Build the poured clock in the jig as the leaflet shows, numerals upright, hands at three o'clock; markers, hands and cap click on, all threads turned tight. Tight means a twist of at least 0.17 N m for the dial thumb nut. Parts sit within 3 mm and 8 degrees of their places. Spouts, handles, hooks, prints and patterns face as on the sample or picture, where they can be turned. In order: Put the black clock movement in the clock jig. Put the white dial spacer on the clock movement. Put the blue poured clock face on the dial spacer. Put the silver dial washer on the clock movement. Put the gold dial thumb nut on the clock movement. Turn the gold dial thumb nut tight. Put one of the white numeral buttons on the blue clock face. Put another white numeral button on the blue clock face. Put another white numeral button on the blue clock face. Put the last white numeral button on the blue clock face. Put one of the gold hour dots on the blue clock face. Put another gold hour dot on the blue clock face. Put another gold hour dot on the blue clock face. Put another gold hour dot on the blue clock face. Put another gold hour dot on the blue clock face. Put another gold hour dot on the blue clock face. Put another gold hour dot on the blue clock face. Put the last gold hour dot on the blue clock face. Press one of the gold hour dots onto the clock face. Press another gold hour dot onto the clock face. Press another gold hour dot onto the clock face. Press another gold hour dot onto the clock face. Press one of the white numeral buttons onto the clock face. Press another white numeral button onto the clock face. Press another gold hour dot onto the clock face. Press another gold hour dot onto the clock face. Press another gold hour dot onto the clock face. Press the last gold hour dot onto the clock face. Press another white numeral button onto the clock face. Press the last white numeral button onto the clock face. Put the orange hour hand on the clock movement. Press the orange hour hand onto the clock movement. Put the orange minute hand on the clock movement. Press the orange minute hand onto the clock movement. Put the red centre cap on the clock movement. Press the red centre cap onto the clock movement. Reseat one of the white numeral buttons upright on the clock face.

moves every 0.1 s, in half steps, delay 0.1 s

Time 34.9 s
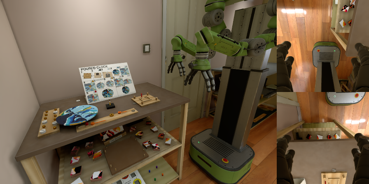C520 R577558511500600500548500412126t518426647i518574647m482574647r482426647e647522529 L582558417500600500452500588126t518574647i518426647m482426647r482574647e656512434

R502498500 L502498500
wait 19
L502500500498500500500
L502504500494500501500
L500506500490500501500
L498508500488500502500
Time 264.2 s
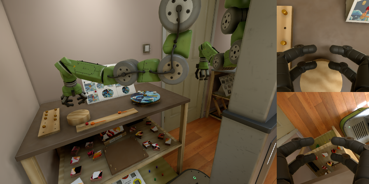C520 R627574501500600500501500400030t518477631i518523631m482523631r482477631e620528426 L400577417477590537584499554023t519519630i518481631m482481630r482519631e488524373

L411500445500472502500
L424508453498476502500
L442518462499480504500
L466526479
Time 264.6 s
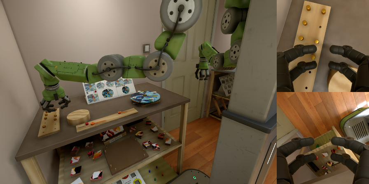C520 R627574501500600500501500400030t518477631i518523631m482523631r482477631e620528426 L380578405471590532572499570023t519519630i518481631m482481630r482519631e475519371

L487528494500496502500
L500518500
hold
hold
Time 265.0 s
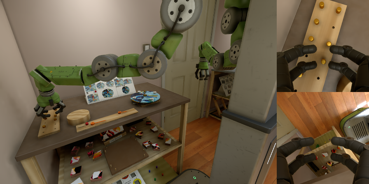C520 R627574501500600500501500400030t518477631i518523631m482523631r482477631e620528426 L375583402468590530568499573023t519519630i518481631m482481630r482519631e471519370

hold
hold
hold
L504496501
hold
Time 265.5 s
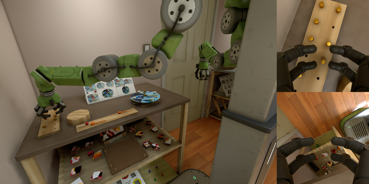C520 R627574501500600500501500400030t518477631i518523631m482523631r482477631e620528426 L376583402468590530568500573023t519519630i518481631m482481630r482519631e472519370

hold
hold
L502510502e498492502
Re500496500 L504520501e498498502
L504524501
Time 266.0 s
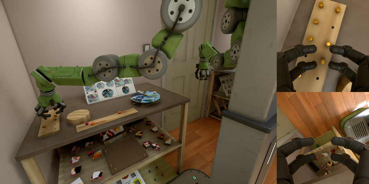C520 R627574501500600500501500400030t518477631i518523631m482523631r482477631e620528426 L376584402468590530568500573023t519519630i518481631m482481630r482519631e472519371

L504524499
L502520500
L502516500
hold
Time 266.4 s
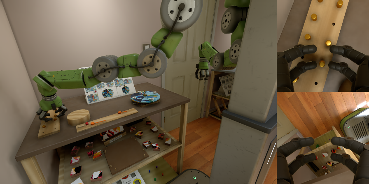C520 R627574501500600500501500400030t518477631i518523631m482523631r482477631e620527426 L376589403468590530568500573023t519519630i518481631m482481630r482519631e471520371

L502500500
Lt500497500i500503500m500502500r500497500
Lt500495500i500505500m500504500r500495500
Lt500495500m500504500
L502498498t500496500i500505500m500504500r500495500
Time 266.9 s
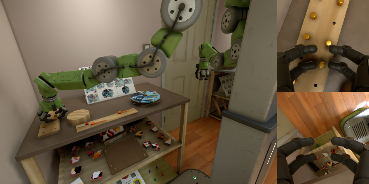C520 R627574501500600500501500400030t518477631i518523631m482523631r482477631e620527426 L376591403468590530568500573018t519517630i518483631m482482630r482517630e471521371

Lt500497500m500504500
Lt500502500i500501500m500500501r500500501
Lt500497497i500508495m500507496r500493496
Lt500491494i500516490m500516491r500484491
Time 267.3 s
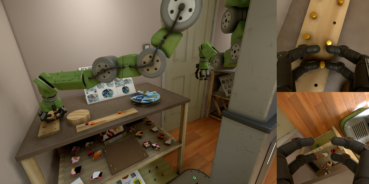C520 R627574501500600500501500400030t518477631i518523631m482523631r482477631e620527426 L376591403468590530568500573010t519513631i518487631m482486630r482513630e471521371

Lt500486491i500522485m500522485r500478485
Lt500490494i500514491m500520487r500480487
L502494500t500503504i500492505m500501501r500500501
L502484500i500492505m500501502r500500502
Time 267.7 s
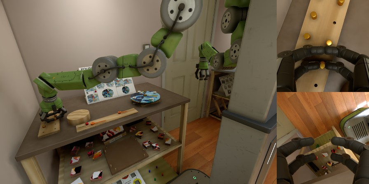C520 R627574501500600500501500400030t518477631i518523631m482523631r482477631e620527426 L376591403468590530568500573000t519508626i518496626m482487629r482512629e471521371

L504470499t500505504i500492505
L504448499
L511436504498500498500t500501501m500502500
L535442519495502495500
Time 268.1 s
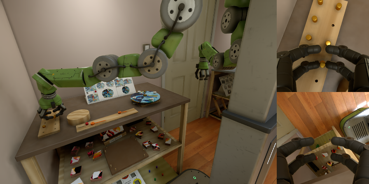C520 R627574501500600500501500400030t518477631i518523631m482523631r482477631e620527426 L376585403468590530568500573008t519512630i518489631m482487632r482513632e472519371

L564462533491504491500t500499500m500503499r500498499
L583482542488506488500
L594494549488508486500
L597502552488508486500m500503498r500497498
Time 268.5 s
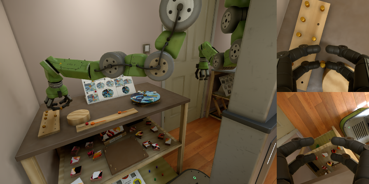C520 R627574501500600500501500400030t518477631i518523631m482523631r482477631e620527426 L388576409473593525570501572008t519512631i518488631m482487632r482513632e479517374

Re500498502 L597502552486508486500e544508524
L598502550488508488500
L598502550490508487500m500503498r500497498
L598504550490510489500
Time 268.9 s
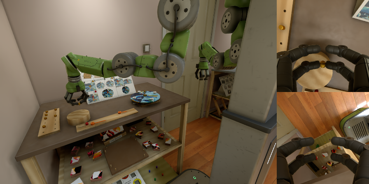C520 R627574501500600500501500400030t518477631i518523631m482523631r482477631e620527426 L408576420483597517574501568008t519512631i518488631m482488631r482513631e490519379

L596502550491512491500r500496498
L596502550493512493500
L599502552495512495500
L599502552497514494500
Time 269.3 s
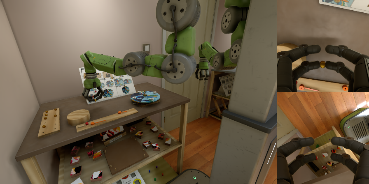C520 R627574501500600500501500400030t518477631i518523631m482523631r482477631e620527426 L429577431489599512579501562008t519512631i518488631m482488631r482513631e501519381

L596500550497516496500m500504498r500496498
L596500548500516498500
L598500548502516498500
L596500550504516499500r500495498
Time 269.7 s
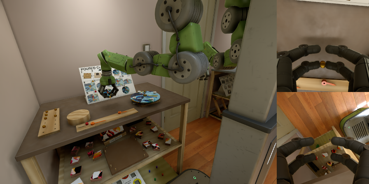C520 R627574501500600500501500400030t518477631i518523631m482523631r482477631e620527426 L450577442492599511585501553008t519512631i518488631m482488631r482513631e511519382

L596500550506516501500
L596500548508516501500
L596500546509518503500
L596498546510518502500
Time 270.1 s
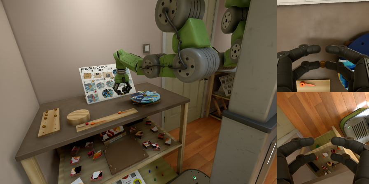C520 R627574501500600500501500400030t518477631i518523631m482523631r482477631e620527426 L471577453492598516591501542008t519512631i518488631m482488631r482512631e520522380

L596498548512516502500
L594498549515516504500m500505497
L596498546517518504500
L596496544519518503500r500495498
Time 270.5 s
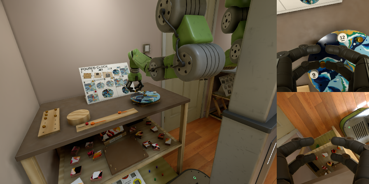C520 R627574501500600500501500400030t518477631i518523631m482523631r482477631e620527426 L492577465491596525595501530008t519512631i518488631m482488631r482512631e526525378

L592496545521518503500
L587500544518518501500
L576504537516516500500
L548512523510510500500
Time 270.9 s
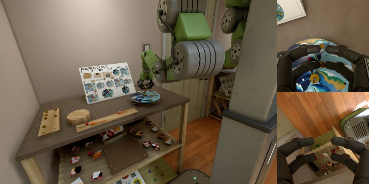C520 R627574501500600500501500400030t518477631i518523631m482523631r482477631e620527426 L510576474492592537598501519008t519512631i518488631m482488630r482512631e531528376

L522520509
L506514501r500494497
hold
L497500496502500500500
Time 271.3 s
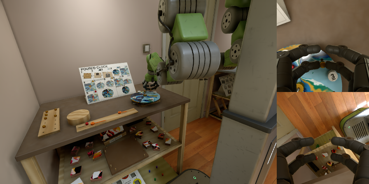C520 R627574502500600500501500400030t518477631i518523631m482523631r482477631e620527426 L519579479494590543599501513008t519512631i518488631m482488630r482512631e532529376

hold
L500498498
Lm500505498
hold
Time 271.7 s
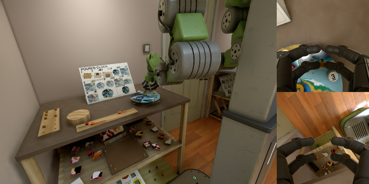C520 R627574501500600500501500400030t518477631i518523631m482523631r482477631e620527426 L519579479494590543599500513008t519512631i518488631m482488630r482512631e532530375

L499500496
L497500496r500494497
hold
Lm500506498
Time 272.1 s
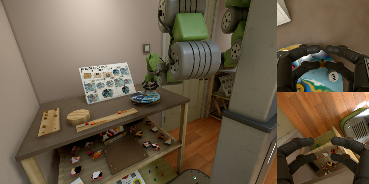C520 R627574501500600500501500400030t518477631i518523631m482523631r482477631e620527426 L519580479494590543599500513008t519512631i518488631m482488631r482512631e532530375

hold
hold
Lm500506497
L500502500
L501510504
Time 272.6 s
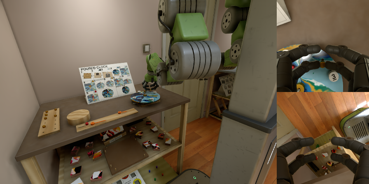C520 R627574501500600500501500400030t518477631i518523631m482523631r482477631e620527426 L519580479494590543599500513008t519512631i518488631m482488631r482512631e532530375

Re500498500 L499514504e499516506
L498514502e499518504
L500512498e500512500
Re500500500 L502508498e500508498
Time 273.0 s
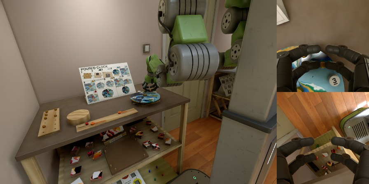C520 R627574501500600500501500400030t518477631i518523631m482523631r482477631e620527426 L518583480494590543599500513008t519512631i518488631m482488631r482512631e532532376

L502504498
L502502498
Lm500506497r500493497
hold
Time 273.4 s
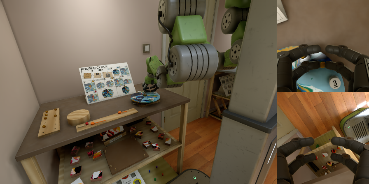C520 R627574501500600500501500400030t518477631i518523631m482523631r482477631e620527426 L519584480494590543599500513008t519512631i518488631m482488631r482512631e532533376

hold
Lt500506500i500495500m500500497r500500498
Lt500508500i500492500m500497497r500503498
Lm500496497r500505498
Lm500495499r500505499
Lm500496501r500505501
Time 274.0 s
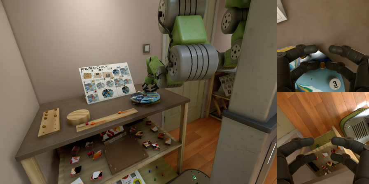C520 R627574501500600500501500400030t518477631i518523631m482523631r482477631e620527426 L519584480494590543599500513021t519519631i518482631m482485628r482514629e532533376

Lm500497503
L500490498r500502502
Re500498500 L500478498m500499502e498504502
L493468493500498498500e498502502
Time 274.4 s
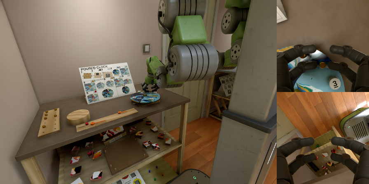C520 R627574501500600500501500400030t518477631i518523631m482523631r482477631e620527426 L519584480494590543599500513024t519520631i518480631m482481630r482519630e532533376

L478464485496494499500e496496503
L455472470492486499500e492500501
L429486456488478498500e490500500
L413498444483474496500e486500500
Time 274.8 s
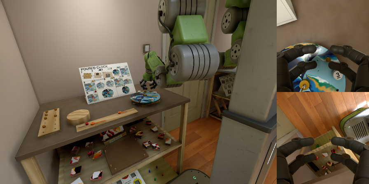C520 R627574501500600500501500400030t518477631i518523631m482523631r482477631e620527426 L514577477492591540598500518024t519520631i518480631m482481631r482519631e531533376

Re500498500 L409500443483472494500e482504505
L409502443485472494500
L407502443485472496500
L408502441485472494500
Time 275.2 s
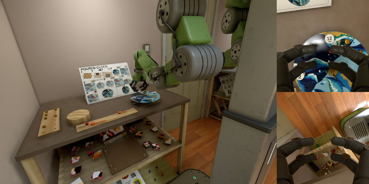C520 R627574501500600500501500400030t518477631i518523631m482523631r482477631e620527426 L494577465490595528593499538024t519520631i518480631m482481631r482519631e527533376

L410500441487472494500
L410500441489472496500e473494508
L408500441491472495500e469498509
L408502441491472497500e467496509
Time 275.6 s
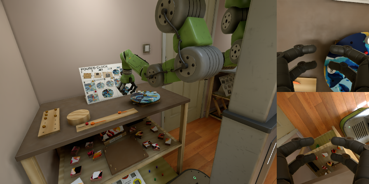C520 R627574501500600500501500400030t518477631i518523631m482523631r482477631e620527426 L475578452490598517583499556024t519520631i518480631m482481631r482519631e522531378

L410500441493472497500e467492507
L410500441496472499500e464492503
L410498441498472500500e462494504
L412500440498472500500e460494502
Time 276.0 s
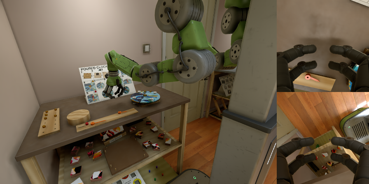C520 R627574501500600500501500400030t518477631i518523631m482523631r482477631e620527426 L455578439490599510569499572024t519520631i518480631m482481631r482519631e515530379

L412498438498474502500e458494500
Re500498502 L412498438501474504500e457498498
L410498441503474504500
L412498440503476506500
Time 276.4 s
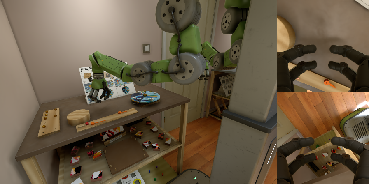C520 R627574501500600500501500400030t518477631i518523631m482523631r482477631e620527426 L435578426489599507553500585024t519520631i518480631m482481631r482519631e505528379

L412498440501478508500
L412496440501478510500
L412496440504478512500
L412496440504478514500
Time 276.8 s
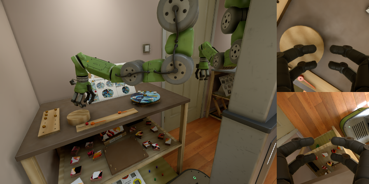C520 R627574501500600500501500400030t518477631i518523631m482523631r482477631e620527426 L415578413484598507537500593024t519520631i518480631m482481631r482519631e495527377

L413496442504480516500
L413496442505482518500
L414496440503482520500
L414494442503482520500
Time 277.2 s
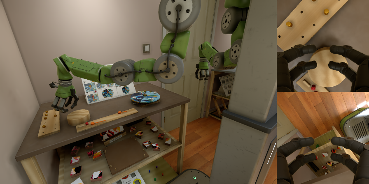C520 R627574501500600500501500400030t518477631i518523631m482523631r482477631e620527426 L396578399474596507522499597024t519520631i518480631m482481631r482519631e486525374

L414494442503482520500
L421502447501484518500
L435514457500486516500
L455524470500490512500
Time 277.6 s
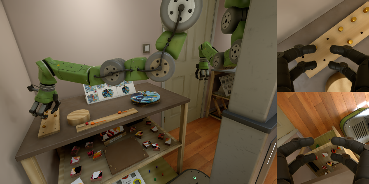C520 R627574501500600500501500400030t518477631i518523631m482523631r482477631e620527426 L377577387462592504509500600024t519520631i518480631m482481631r482519631e477523370

L480528487499496508500
L495522497
L502510502
hold
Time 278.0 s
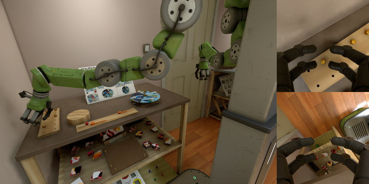C520 R627574501500600500501500400030t518477631i518523631m482523631r482477631e620527426 L370583382457590502505500600024t519520631i518480631m482481631r482519631e474524369

hold
hold
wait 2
L504498501
hold
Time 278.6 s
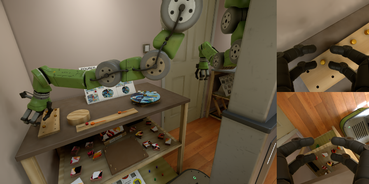C520 R627574501500600500501500400030t518477631i518523631m482523631r482477631e620527426 L370583382456590502505500600024t519520631i518480631m482481631r482519631e474524369

hold
hold
L504506499
L504516499
L504524499
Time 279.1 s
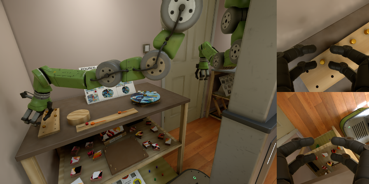C520 R627574501500600500501500400030t518477631i518523631m482523631r482477631e620527426 L370584383456590502505500600024t519520631i518480631m482481631r482519631e474525369

L502522500
L502520500
L502516500t500497500i500503500m500503500r500497500
Lt500495500i500505500m500505500r500495500
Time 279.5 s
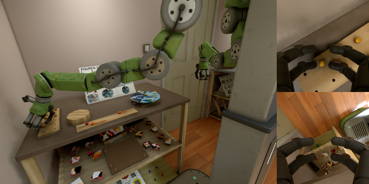C520 R627574501500600500501500400030t518477631i518523631m482523631r482477631e620527426 L371589383456590502505500600024t519520631i518480631m482481631r482519631e474526369

Lt500495500i500505500m500505500r500495500
L504498499t500496500i500505500m500505500r500495500
Lt500497500i500504500m500504500r500496500
Lt500502500i500501500m500501500r500499500
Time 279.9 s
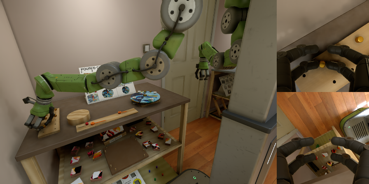C520 R627574501500600500501500400030t518477631i518523631m482523631r482477631e620527426 L371590383456590502505500600014t519515631i518485631m482485631r482515631e474527369

Lt500498497i500507496m500508496r500493496
Lt500492494i500514490m500515490r500485490
Lt500488492i500519487m500520486r500481487
Lt500492495i500513492m500518488r500482489
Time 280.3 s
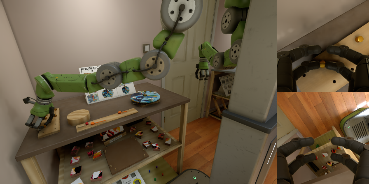C520 R627574501500600500501500400030t518477631i518523631m482523631r482477631e620527426 L371591383456590502505500600004t519512628i518492628m482488630r482512630e474527369

L502496500t500503504i500492506m500500501r500499501
L502484500
L502468500
L504446499i500496502r500499500e504494499
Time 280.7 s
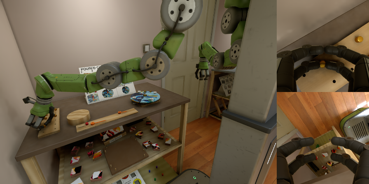C520 R627574501500600500501500400030t518477631i518523631m482523631r482477631e620527426 L371589383456590502505500600002t519510629i518492629m482487631r482513631e474526369

L515434504500502500500
L543444518500506498500m500502499
L572468534499512496500r500498499
L592488545499514496500
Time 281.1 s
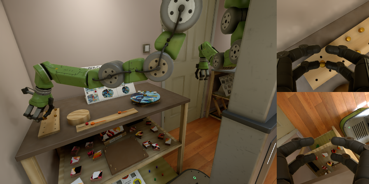C520 R627574501500600500501500400030t518477631i518523631m482523631r482477631e620527426 L374578385456590503507500600007t519511630i518488631m482487631r482513631e478526370

L600496548499516496500m500503499
L602500547501516494500r500497499
L600502548501516494500
L598502548499518494500
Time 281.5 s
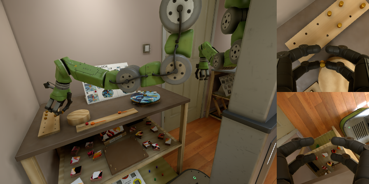C520 R627574501500600500501500400030t518477631i518523631m482523631r482477631e620527426 L395576395459591507518500598007t519512630i518488631m482487631r482513631e494532370

Re500498502 L598502550499520492500m500503498e559518501
L599502552497520490500
L597504554497520490500m500504498r500496498
L595502557497522490500
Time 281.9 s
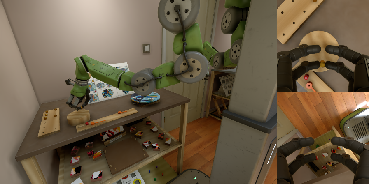C520 R627574501500600500501500400030t518477631i518523631m482523631r482477631e620527426 L416576406464593511531501595007t519512630i518488631m482487631r482513631e508535370

L595502557496522488500
L594502559496524488500
L592502559496524486500
L592502561494526487500m500504498
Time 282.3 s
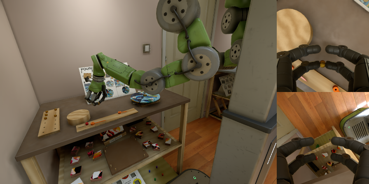C520 R627574501500600500501500400030t518477631i518523631m482523631r482477631e620527426 L436577418472595514546501589007t519512630i518488631m482487631r482513631e517535370

L592504563492526487500r500496498
L592504561492526487500
L592502561492528487500e507492517
L594502559492530489500r500495498e509496517
